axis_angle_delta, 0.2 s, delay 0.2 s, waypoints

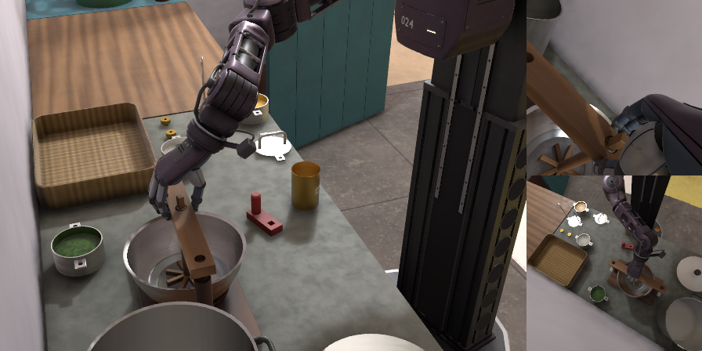R 661 40 182, 0 -3 -100, 98 -19 1, 30, tips 13 18 104, 17 61 105, 3 60 105, -10 59 102, -23 55 92. Base. Camera 993 802 782, -45 -70 -55, -84 55 -1

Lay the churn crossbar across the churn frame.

position: -0.2 -0.1 -2.6; rotation: 0.69 -0.06 -0.72 0.2; gripper: 1.4; thumb: 0.3 4.1 -2.0; index: -0.1 -2.5 -0.9; middle: 0.0 -1.3 -0.5; ring: 0.0 -0.8 -0.2; little: 0.1 0.0 0.0
base: 0.0 -0.1 0.0
